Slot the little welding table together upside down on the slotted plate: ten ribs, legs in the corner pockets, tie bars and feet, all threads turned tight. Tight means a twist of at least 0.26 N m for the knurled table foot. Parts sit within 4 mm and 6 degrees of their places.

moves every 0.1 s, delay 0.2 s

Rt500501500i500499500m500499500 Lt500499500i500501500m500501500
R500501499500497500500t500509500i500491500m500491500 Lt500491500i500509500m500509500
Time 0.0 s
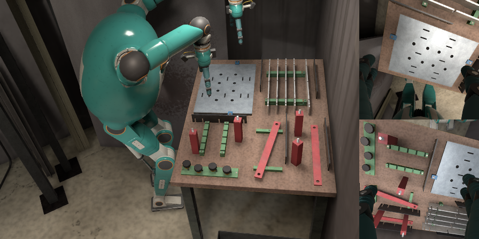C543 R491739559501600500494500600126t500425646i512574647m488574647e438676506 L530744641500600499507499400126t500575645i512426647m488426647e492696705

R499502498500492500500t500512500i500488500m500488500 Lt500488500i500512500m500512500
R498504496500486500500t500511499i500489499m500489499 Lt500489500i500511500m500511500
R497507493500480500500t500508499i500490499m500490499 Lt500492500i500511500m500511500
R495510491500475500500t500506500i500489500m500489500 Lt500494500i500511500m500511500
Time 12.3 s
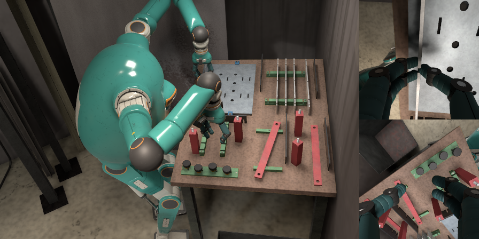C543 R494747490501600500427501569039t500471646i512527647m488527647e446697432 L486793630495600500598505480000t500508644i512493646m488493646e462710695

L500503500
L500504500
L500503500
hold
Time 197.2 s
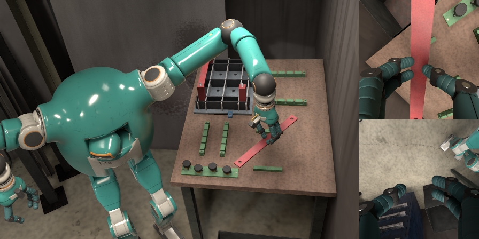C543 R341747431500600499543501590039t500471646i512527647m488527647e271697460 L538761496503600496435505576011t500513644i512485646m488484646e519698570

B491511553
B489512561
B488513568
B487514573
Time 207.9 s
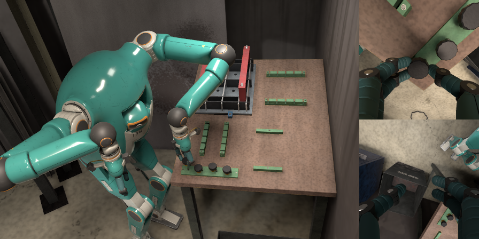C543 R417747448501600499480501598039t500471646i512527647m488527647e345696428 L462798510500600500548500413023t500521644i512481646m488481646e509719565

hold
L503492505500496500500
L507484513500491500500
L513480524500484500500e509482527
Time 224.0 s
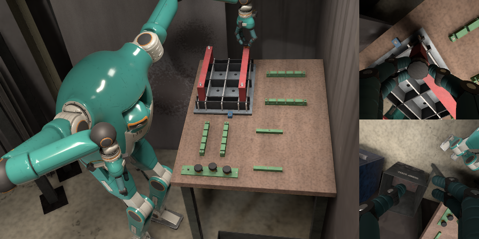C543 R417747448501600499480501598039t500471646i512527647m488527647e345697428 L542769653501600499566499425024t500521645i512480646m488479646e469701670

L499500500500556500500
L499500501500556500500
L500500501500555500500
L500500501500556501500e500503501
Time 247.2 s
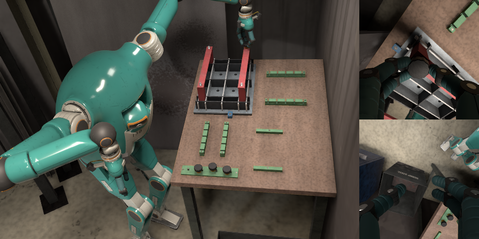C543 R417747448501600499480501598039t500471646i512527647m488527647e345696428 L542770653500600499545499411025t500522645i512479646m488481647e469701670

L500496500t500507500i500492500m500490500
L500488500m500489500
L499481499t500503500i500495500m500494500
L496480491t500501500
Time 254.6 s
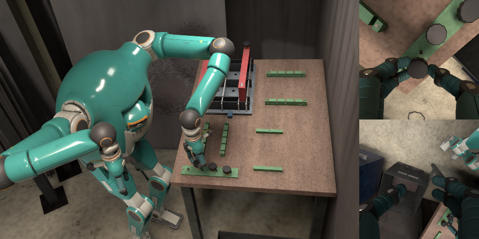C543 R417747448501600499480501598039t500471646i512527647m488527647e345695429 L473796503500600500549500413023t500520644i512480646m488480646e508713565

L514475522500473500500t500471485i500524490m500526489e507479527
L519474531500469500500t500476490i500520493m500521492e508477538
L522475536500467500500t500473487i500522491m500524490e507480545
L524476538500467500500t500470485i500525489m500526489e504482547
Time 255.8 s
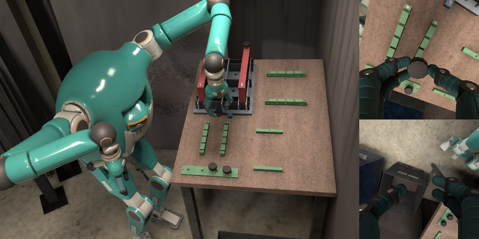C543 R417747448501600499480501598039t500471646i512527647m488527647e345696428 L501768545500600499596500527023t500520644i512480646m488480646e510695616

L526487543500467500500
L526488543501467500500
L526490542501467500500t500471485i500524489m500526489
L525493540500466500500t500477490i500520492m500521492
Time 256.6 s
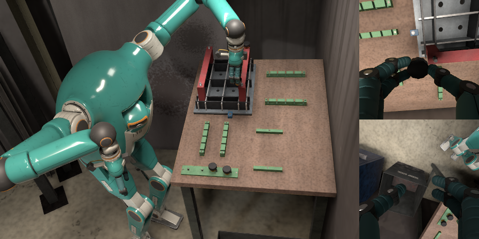C543 R417747448501600499480501598039t500471646i512527647m488527647e345696428 L523760580500600499529501596023t500521645i512480646m488480647e495696648

L505509507500485500500
L502506502500493500500
hold
hold
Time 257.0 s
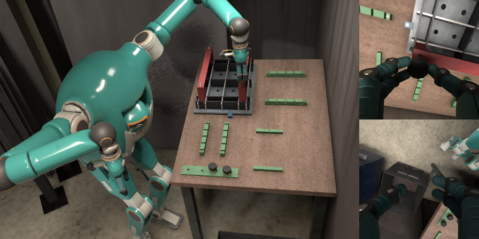C543 R417747448501600499480501598039t500471646i512527647m488527647e345696428 L527763586500600499501501600023t500521645i512480646m488480647e492697652

hold
L500501500500497500500
L499503500500493500500
L499504501500489500500
L499505501500488500500
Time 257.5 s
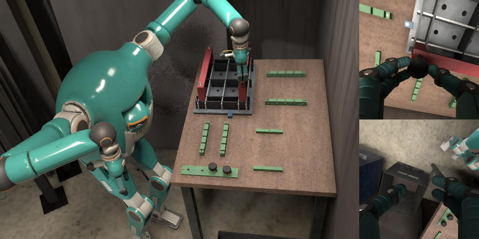C543 R417747448501600499480501598039t500471646i512527647m488527647e345696428 L527763586500600499498501600023t500521645i512480646m488480647e492697652

L499505500500491500500
L499505500
L500506500
L500506500
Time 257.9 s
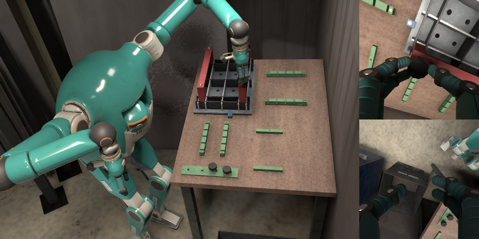C543 R417747448501600499480501598039t500471646i512527647m488527647e345696428 L527765586500600500483500598023t500521645i512480646m488480647e492698652

L500506500
hold
L500500500t500474488i500521491m500522491
L500500500500500500500t500472487i500522491m500523490
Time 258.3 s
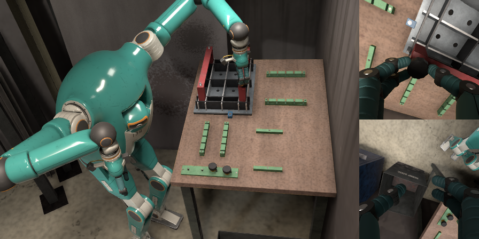C543 R417747448501600499480501598039t500471646i512527647m488527647e345696428 L527768586500600500482500598024t500521645i512480646m488480647e492698652

hold
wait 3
L499500500500523500500t500475489i500520492m500521492
L500500500500546500500t500477490i500518493m500519493
L500500500500555500500
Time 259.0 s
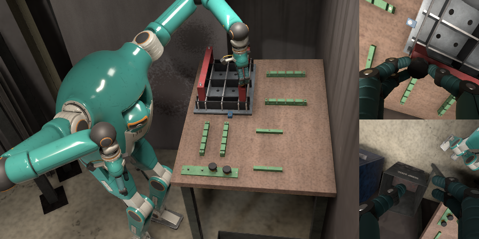C543 R417747448501600499480501598039t500471646i512527647m488527647e345696428 L527768586500600499482501598023t500521645i512480646m488480646e492698652

L500500500501556500500
L500500499501556500500
L500500499500555500500
L500500499500555500500
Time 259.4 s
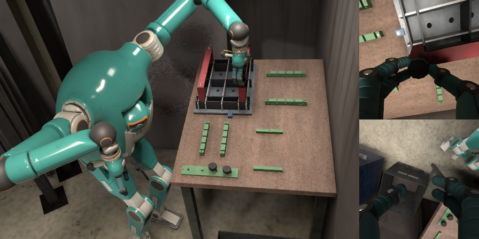C543 R417747448501600499480501598039t500471646i512527647m488527647e345696428 L527768586501600499554500584023t500521645i512480646m488480646e492699652

L500500500501556500500
L500500499501556500500e501498498
L500500499500556500500
L499500499500556500500
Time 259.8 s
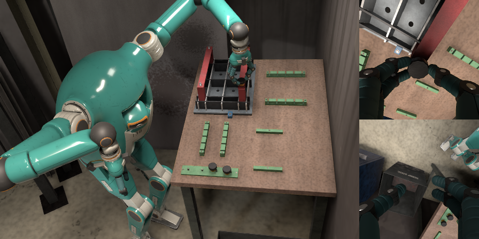C543 R417747448501600499480501598039t500471646i512527647m488527647e345696428 L527768586501600499596500527023t500521645i512480646m488480646e492699652

L499500500501556500500
L499500500501556500500
L500500500500556500500
L500500500500555500500
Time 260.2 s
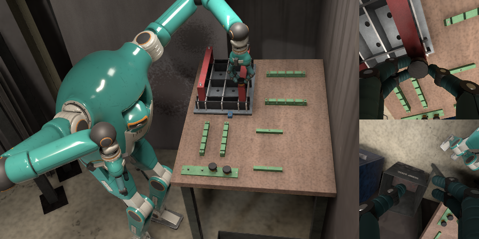C543 R417747448501600499480501598039t500471646i512527647m488527647e345696428 L527768586500600499578499438023t500521645i512480646m488480646e493699652

L499500500500555500500e499497499
L499500500500556500500
L499500500500556500500
L500500500500555500500
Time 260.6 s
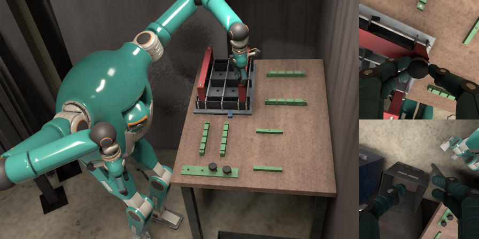C543 R417747448501600499480501598039t500471646i512527647m488527647e345696428 L527768586500600499507499400023t500521645i512480646m488480646e493699652

L500500500500556500500
L500500500500556500500
L499500501500556500500
L499500501500555500500
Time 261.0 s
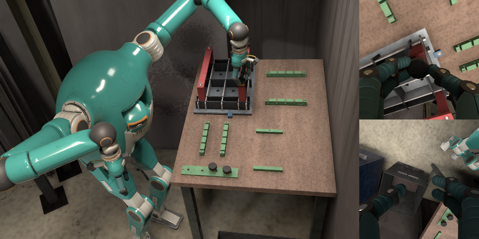C543 R417747448501600499480501598039t500471646i512527647m488527647e345696428 L527768586500600499430499429023t500521645i512480646m488480646e492699652

L500500500501556500500
L500500500501556500500e500497499
L500500500500556500500t500482493i500514495m500515495
L500500500500555500500t500494498i500505498m500505498
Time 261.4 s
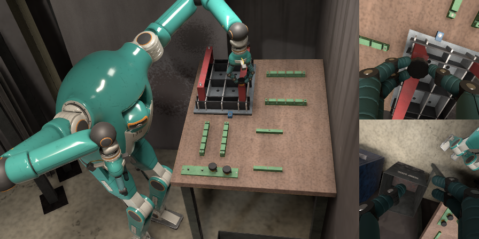C543 R417747448501600499480501598039t500471646i512527647m488527647e345696428 L527768586501600499400501494023t500521645i512480646m488480646e492700653

L500500500501552500500t500501500i500499500m500499500
L500500500501532501500t500502500i500498500m500498500
L500501500500506501500t500503500i500497500m500497500
L500501500500477500500t500503500i500497500m500496500
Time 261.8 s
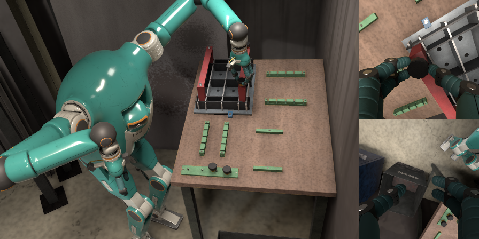C543 R417747448501600499480501598039t500471646i512527647m488527647e345696428 L527768586501600499428501569025t500522645i512479646m488479647e492699653

L500500500500455500500t500503500i500497500
L499500500499447500500t500501500
L500500500499445500500t500501500m500498500
L500500500500444500500i500499500m500499500
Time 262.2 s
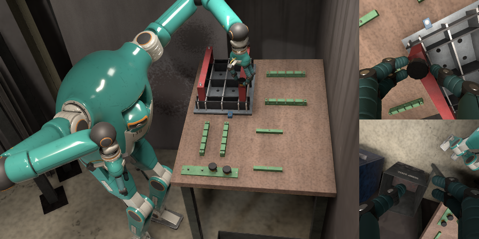C543 R417747448501600499480501598039t500471646i512527647m488527647e345696428 L527768586500600499424501564032t500525645i512476646m488476647e493700652

L500500499500445500500t500501500e500497498
L500500499500445500500i500499500
L500499499500444499500
L500500500500444500500
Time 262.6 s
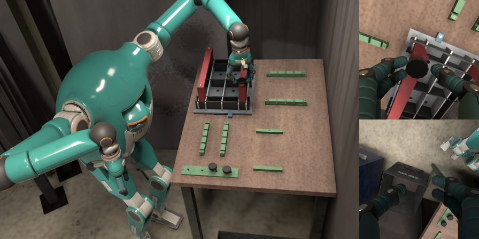C543 R417747448501600499480501598039t500471646i512527647m488527647e345696428 L527768586500600499403500478035t500527645i512474646m488474647e492699652

L500500500499445500500
L500500500500445500500
L500500500500445500500
L501500499500445500500
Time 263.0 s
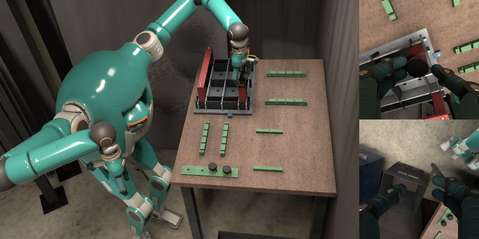C543 R417747448501600499480501598039t500471646i512527647m488527647e345697428 L527768586500600499451499413036t500527645i512474646m488474647e492699652

L501500500500444500500e500497499
L500500500500444500500
L500500500500445499500
L500501500500445499500
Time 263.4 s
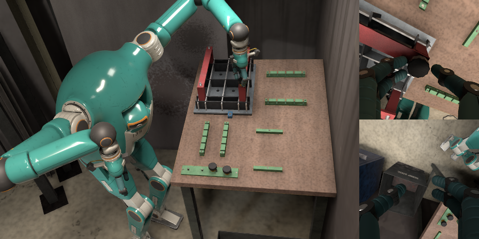C543 R417747448501600499480501598039t500471646i512527647m488527647e345696428 L527768586500600499522499402036t500527645i512474646m488474647e493699652

L501500500499445500500
L501500501499445500500
L500500501500444500500
L500500500500444500500
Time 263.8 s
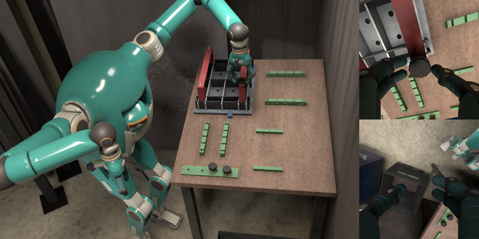C543 R417747448501600499480501598039t500471646i512527647m488527647e345696428 L527768586500600499592499460036t500527645i512474646m488474647e493699652

L500500500500444500500e499496499
L500500500500445500500
L500499500499445500500
L500500501499445500500
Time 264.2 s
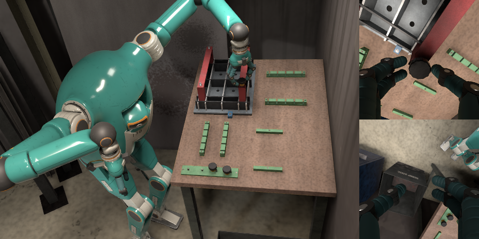C543 R417747448501600499480501598039t500471646i512527647m488527647e345696428 L527768586500600499591500541036t500527645i512474646m488474647e493699652

L500500501500444500500
L499500500500445500500
L499500500500449500500
L500500500500468500500
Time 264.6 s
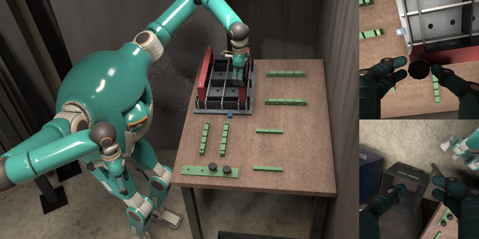C543 R417747448501600499480501598039t500471646i512527647m488527647e345696428 L527768586500600499530501595036t500527645i512474646m488474647e492699652

L500500500500488500500
hold
Lt500496500i500504500m500504500
Lm500505500
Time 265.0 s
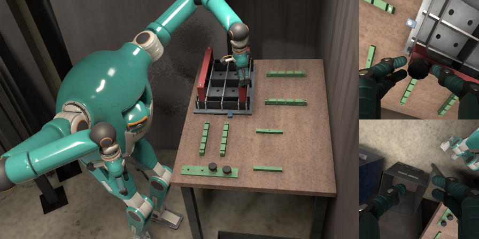C543 R417747448501600499480501598039t500471646i512527647m488527647e345696428 L527768586500600499481501598036t500527645i512474646m488474647e492699652

Lt500496500i500504500m500505500
Li500502500
Lt500486495i500510497m500511496
Lt500482493i500513496m500514495
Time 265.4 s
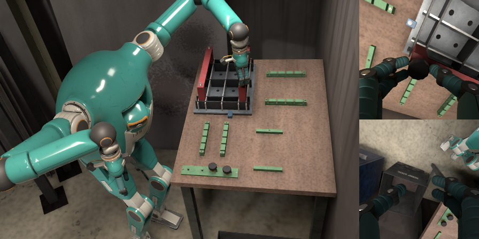C543 R417747448501600499480501598039t500471646i512527647m488527647e345696428 L527768586500600499481501598029t500524645i512477646m488477647e492699652

Lt500488496i500507498m500510497
Lt500487496i500507498m500511497
Lt500485495i500509497m500513496
Lt500485494
Lt500486495i500508497m500512496
L500500500500504500500t500487495m500511496
L500500500500523500500i500507498
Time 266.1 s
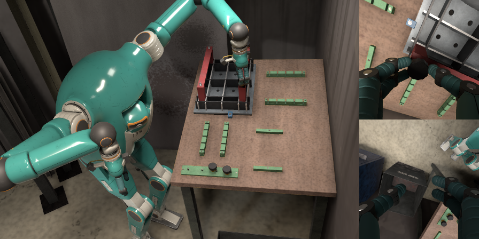C543 R417747448501600499480501598039t500471646i512527647m488527647e345696428 L527768586500600499482501598024t500521645i512481646m488479646e492699652

L501500499500544500500t500488496
L501500499500554500500
L500500499500556500500t500487495i500508497e500498499
L500500499500555500500t500485494i500510497m500513496
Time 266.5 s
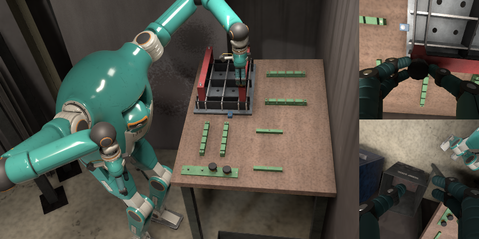C543 R417747448501600499480501598039t500471646i512527647m488527647e345696428 L527768586500600499526501597025t500521645i512481646m488479646e492699652

L500500499500555500500t500482493i500511496m500515495
L500500499501556500500t500481492i500512496
L499500499501556500500
L499500499500556500500t500482493
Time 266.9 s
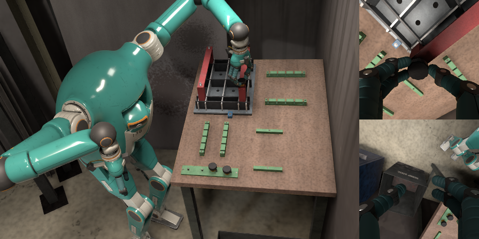C543 R417747448501600499480501598039t500471646i512527647m488527647e345696428 L527768586500600499589500546024t500521645i512481645m488479646e492699652

L499500499500556500500
L499500499500556500500e499497499
L499500499501556500500
L499500499501555500500
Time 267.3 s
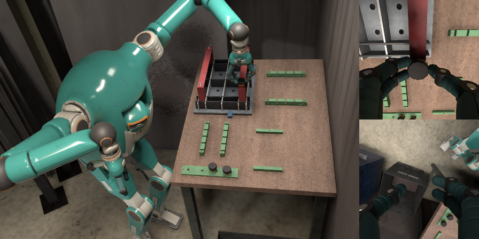C543 R417747448501600499480501598039t500471646i512527647m488527647e345696428 L527768586501600499597499475024t500521645i512481645m488479646e493699652

L499500499501555501500
L499500500500556501500t500485494i500510497m500513496
L499500500500556500500t500489496i500507498m500510497
L499500500500556500500
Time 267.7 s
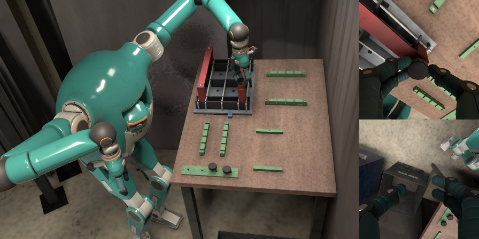C543 R417747448501600499480501598039t500471646i512527647m488527647e345697428 L527768586500600500547499412024t500521645i512481645m488479646e493699652

L499500500500556500500
L500500501500556500500t500488496m500511497
L500500501500556500500
L500500501501555500500e500498499
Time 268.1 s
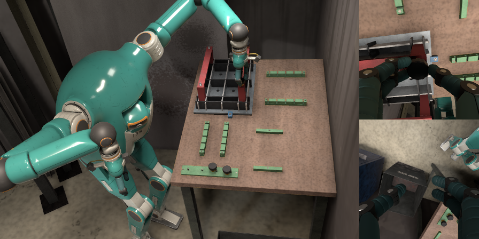C543 R417747448501600499480501598039t500471646i512527647m488527647e345697428 L527768586501600499455499411025t500521645i512481646m488479646e493700652

L499500501501555500500
L500500500500556500500
L500500500500556500500
L500500501500556500500
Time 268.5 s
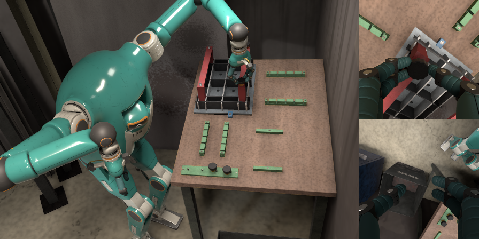C543 R417747448501600499480501598039t500471646i512527647m488527647e345696428 L527768586501600499404500473025t500521645i512480646m488479646e492699652

L500500501501556500500t500491497i500505498m500508497
L500500500501556500500t500497499i500502499m500503499
L500500500501551501500t500501500i500499500m500499500e500497499
L500500500500531501500t500502500i500498500m500498500
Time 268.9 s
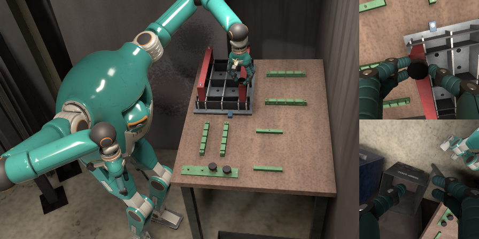C543 R417747448501600499480501598039t500471646i512527647m488527647e345696428 L527769586501600499411501545025t500521645i512480646m488478646e492700653

L500500500500506500500t500503500i500497500m500497500
L500500500500477500500t500503500
L500500500500455500500t500502500m500498500
L500500500500447500500t500502500i500498500
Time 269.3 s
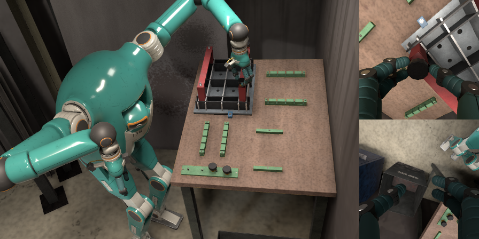C543 R417747448501600499480501598039t500471646i512527647m488527647e345696428 L527769586500600499440501580030t500524645i512478646m488476647e492699652

L500500500500445500500m500499500
L500500499499445499500i500498501
L500500499499445499500
L500500500500445500500t500501501
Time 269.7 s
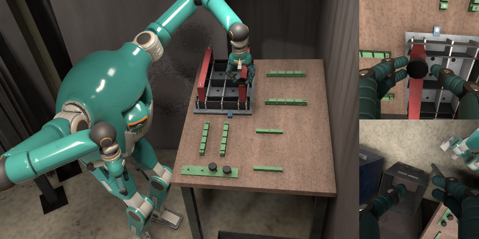C543 R417747448501600499480501598039t500471646i512527647m488527647e345696428 L527769586500600499402500518034t500526645i512475646m488474647e493700652

L500500500500444500500e500497499
L500500500500444500500
L500499499499445500500
L500501500499445500500
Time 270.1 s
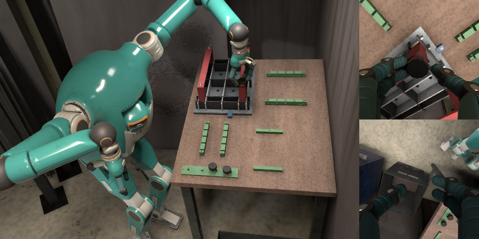C543 R417747448501600499480501598039t500471646i512527647m488527647e345696428 L527769586500600499420500440036t500527646i512474647m488474647e493699652

L500500500500444500500
L500500500500444500500
L501500500500444500500
L501500500500445500500
